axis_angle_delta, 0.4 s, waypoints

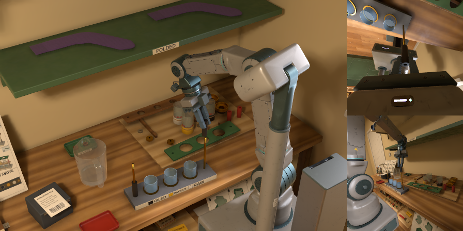R 374 52 242, -39 -16 -91, 36 -93 1, 19. Base. Camera -764 872 1328, 68 -41 -60, -53 -85 -1

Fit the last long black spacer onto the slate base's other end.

position: -0.4 -0.1 -0.9; gripper: 1.3
base: 0.0 0.0 0.0
